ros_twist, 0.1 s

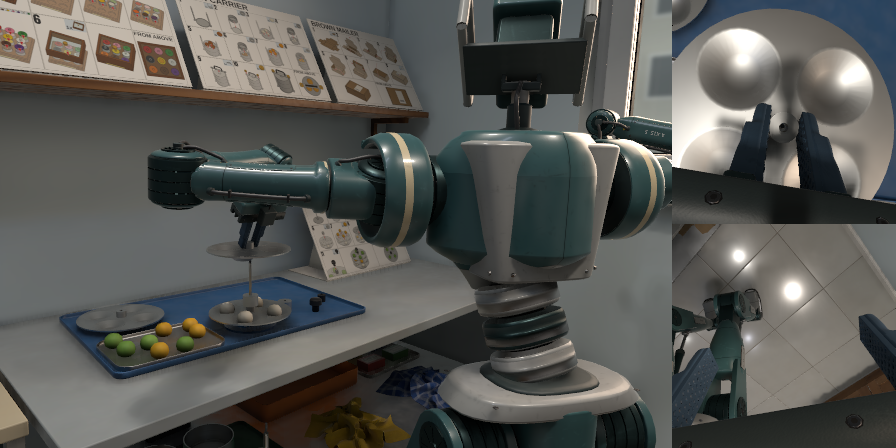R 269 -382 271, 0 0 -100, 0 -100 0, 110. L 436 396 201, 46 20 -87, 40 -92 0, 21. Base. Camera -722 510 419, 95 -26 -15, -26 -97 2

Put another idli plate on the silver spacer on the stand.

right_twist: {linear: {x: 0.000, y: 0.000, z: 0.000}, angular: {x: 0.00, y: 0.00, z: 0.00}}
right_gripper: {position: 0.110}
left_twist: {linear: {x: 0.005, y: -0.005, z: -0.035}, angular: {x: -0.03, y: 0.09, z: 0.00}}
left_gripper: {position: 0.000}
cmd_vel: {linear: {x: 0.000, y: 0.000}, angular: {z: 0.00}}
